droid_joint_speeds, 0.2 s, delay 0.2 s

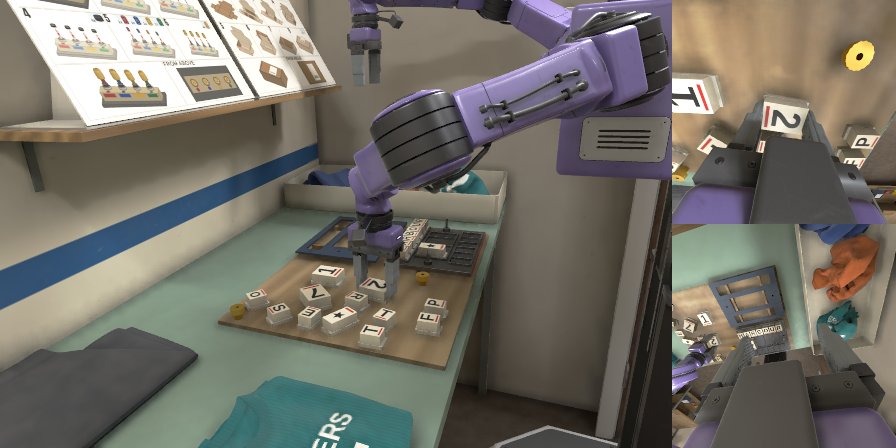R joints 126 28 59 66 -19 -114 67, 597 -215 399, 0 0 -100, 0 -100 0, 94. L joints 73 52 77 111 -86 -83 -9, 424 191 34, 0 0 -100, -99 12 0, 55. Torso joints 793. Base. Camera 118 952 452, 43 -84 -33, -90 -44 -5

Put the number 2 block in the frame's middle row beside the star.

[0.00, 0.01, 0.00, 0.01, 0.00, 0.00, 0.00, 0.00, 0.15, 0.07, 0.02, 0.13, 0.17, -0.14, 0.07, 0.51, 0.000, 0.000, 0.000, 0.00]
